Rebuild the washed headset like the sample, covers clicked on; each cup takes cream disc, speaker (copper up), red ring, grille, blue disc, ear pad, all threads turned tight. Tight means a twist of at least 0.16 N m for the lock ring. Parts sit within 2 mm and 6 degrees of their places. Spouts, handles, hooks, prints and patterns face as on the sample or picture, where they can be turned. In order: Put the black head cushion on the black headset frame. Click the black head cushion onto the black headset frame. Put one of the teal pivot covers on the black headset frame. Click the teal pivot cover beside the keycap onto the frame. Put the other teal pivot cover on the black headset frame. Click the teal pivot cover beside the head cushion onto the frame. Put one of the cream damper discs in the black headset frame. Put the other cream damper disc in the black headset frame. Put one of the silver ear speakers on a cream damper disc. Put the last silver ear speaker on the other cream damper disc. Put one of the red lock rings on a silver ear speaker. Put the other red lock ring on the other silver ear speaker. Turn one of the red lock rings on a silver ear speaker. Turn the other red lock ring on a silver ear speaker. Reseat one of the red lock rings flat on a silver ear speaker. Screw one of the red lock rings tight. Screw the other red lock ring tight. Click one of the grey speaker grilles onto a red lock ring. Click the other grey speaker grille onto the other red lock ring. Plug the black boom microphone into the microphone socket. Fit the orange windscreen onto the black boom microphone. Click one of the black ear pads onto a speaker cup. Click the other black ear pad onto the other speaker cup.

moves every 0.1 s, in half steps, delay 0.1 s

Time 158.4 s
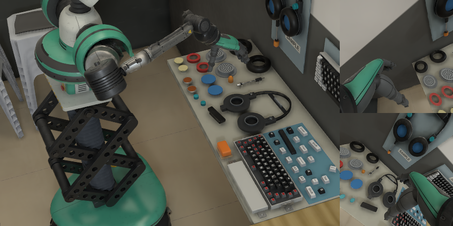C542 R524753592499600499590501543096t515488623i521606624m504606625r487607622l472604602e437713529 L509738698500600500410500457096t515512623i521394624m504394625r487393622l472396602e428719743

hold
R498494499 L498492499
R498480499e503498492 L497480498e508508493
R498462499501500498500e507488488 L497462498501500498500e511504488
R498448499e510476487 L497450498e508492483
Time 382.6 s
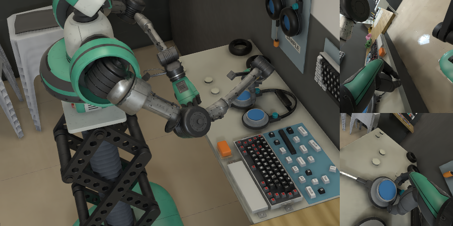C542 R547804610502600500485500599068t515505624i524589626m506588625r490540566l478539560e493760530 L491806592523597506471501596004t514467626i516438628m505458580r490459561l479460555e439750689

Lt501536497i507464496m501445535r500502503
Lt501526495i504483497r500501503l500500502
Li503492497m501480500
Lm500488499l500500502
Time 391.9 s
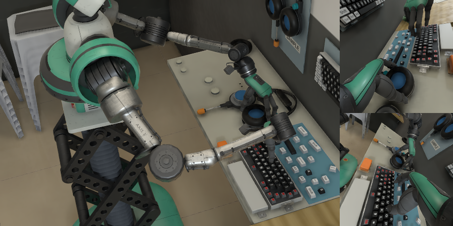C542 R552791527499600499505501600068t515505624i524589626m506588625r490540566l478539560e476750481 L549801581485596477416500555092t515506624i524400626m506400626r490457556l478459551e464754649

L500500500
hold
L500500500
hold
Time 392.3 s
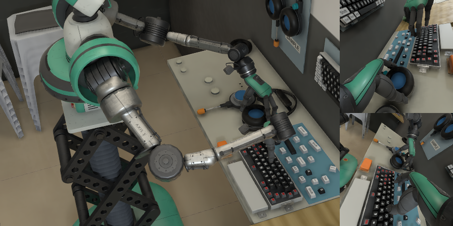C542 R552791527499600499505501600068t515505624i524589626m506588625r490540566l478539560e476750481 L549801581486596477416501555092t516507624i524400626m506400626r490457556l478459551e464754649

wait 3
L499504502
L497508500
L497512500
L496516502
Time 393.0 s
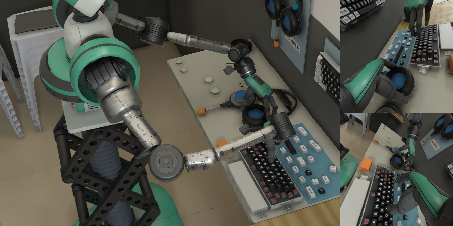C542 R552791527499600499505501600068t515505624i524589626m506588625r490540566l478539560e476750481 L549801581486596477416501555092t516507624i524400626m506400626r490457556l478459551e464754650

L496520502
L496524502t501456499i497527502l500499499
L496528502
L495532504t501451498i498522503m500521499
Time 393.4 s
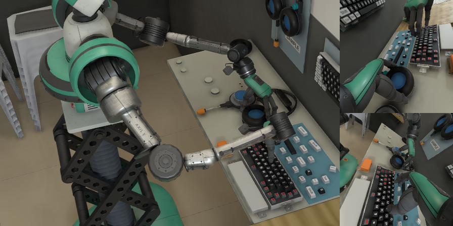C542 R552791527499600499505501600068t515505624i524589626m506588625r490540566l478539560e476750481 L549801581487596476416502555092t516507624i524400626m506400626r490457556l478459551e464754650

L493536502
L493538502
L493542502
L493546502
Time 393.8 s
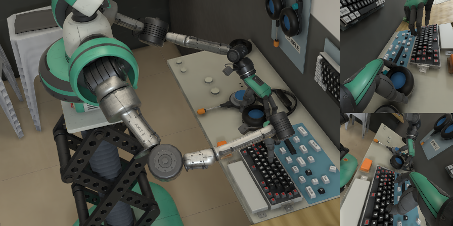C542 R551791527499600499505501600068t515505624i524589626m506588625r490540566l478539560e476750482 L549802581487596476416502555092t516506624i524399626m506400626r490457556l478458551e464755649

L490550503
L490554503
L504502498502500501500
hold
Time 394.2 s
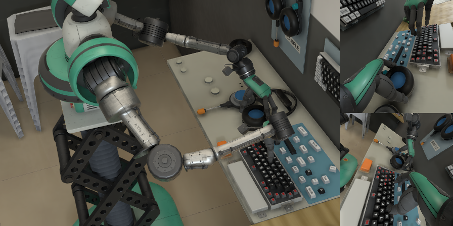C542 R551791527499600499505501600068t515505624i524589626m506588625r490540566l478539560e476750482 L549802581487596476416502555092t516505625i525398626m506399626r490457556l478458551e464755649

L504506498
hold
L496506502
L497506500502500501500
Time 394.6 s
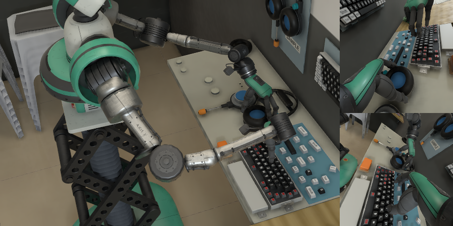C542 R552791527499600499505501600068t515505624i524589626m506588625r490540566l478539560e476750481 L549802581487596476416502555092t516505625i524398626m506399626r490457556l478458551e464755649

L497506500t501460500i498520503m500519500
L496506502502500501500t500483502i499508502m500508500
L496504502t501500500i500499500m500499500
Lt500501500
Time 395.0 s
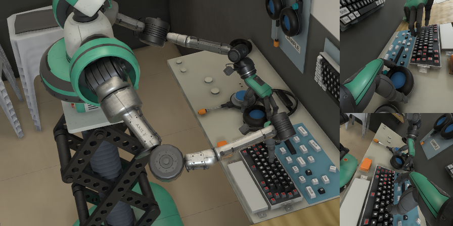C542 R552791527499600499505501600068t515505624i524589626m506588625r490540566l478539560e476750481 L549802581486596477416501555094t516505625i524396625m506397625r490457556l478458551e464755649

Lt500502500i499500500m500499501
Lt500501500i499500500
Li500501500m500499500
L499500502i500501500
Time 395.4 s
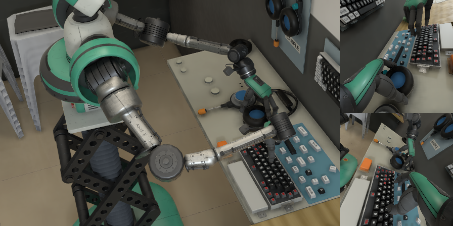C542 R552791527499600499505501600068t515505624i524589626m506588625r490540566l478539560e476750481 L549802581486596477416501555096t516508624i524395624m506396626r490457556l478458551e464755649

L499486502
L498468503m500501500
L499450514502490501500
L499444532503476502500t501500500r500501501l500501501
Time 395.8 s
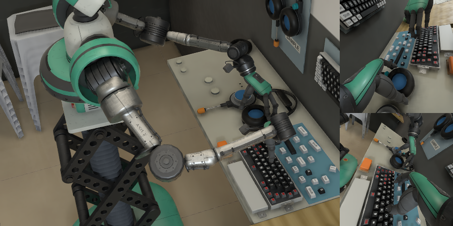C542 R552791527499600499505501600068t515505624i524589626m506588625r490540566l478539560e476750481 L549798581486596477416501554096t516508624i524400626m506396626r490457556l478458551e464754650

L499460567506464502500t500501500i500497499r500501502l501503503
L497482603509456502500t499502500i500496499r500502506l501501504
L496498625508452503500r500501504l501502504
L495500629508452503500l501501506e462502567
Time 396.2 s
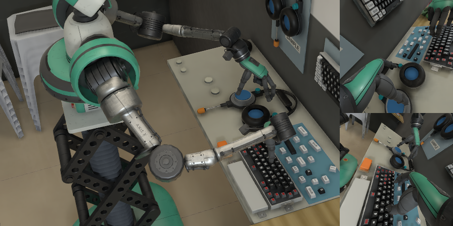C542 R552791527499600499505501600068t515505624i524589626m506588625r490540566l478539560e476750481 L549791601492597478403498525096t515509624i524397625m506396626r490459561l478460555e458755664

L495500629509452504500r500502503e464496561
L496498628510452503500r500502503l500499503
L495500626510452503500r500501503l500500501
L495502626509452502500r500500502
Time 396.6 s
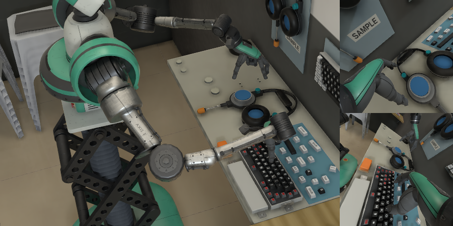C542 R552791527499600499505501600068t515505624i524589626m506588625r490540566l478539560e476750482 L548791625496598482400495494096t515510624i524396625m506396626r490461564l478461559e453754673

L496500628509452502500
L497500626509452504500r500499501
R500500500 L497500626509452504500r500499501e487486528
L497500626509452502500e489484524
